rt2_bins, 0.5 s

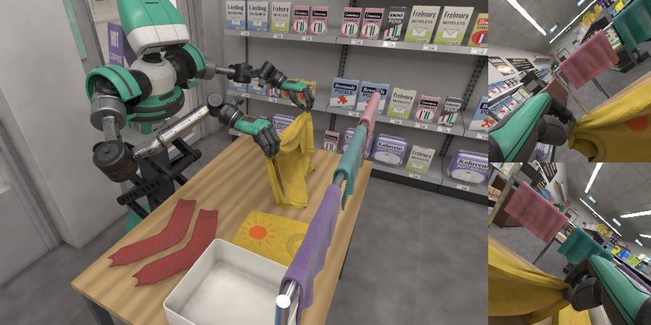R 635 -134 207, 47 0 -88, 88 -1 47, 2, tips 15 40 123, 21 57 125, 5 57 125, -12 53 122, -27 54 109. L 632 218 208, 46 0 -89, -89 0 -46, 0, tips 13 -48 120, 20 -56 125, 4 -55 124, -13 -51 122, -28 -52 109. Base. Camera 919 -850 666, -39 74 -55, 89 46 -2

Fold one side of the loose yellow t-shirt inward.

0 93 128 94 128 134 128 255 128 128 128 128 128 128 128 128 128 128 128 128 128 128 128 92 128 95 127 135 128 255 128 128 128 128 128 128 128 128 128 128 128 128 128 128 128 128 128 128
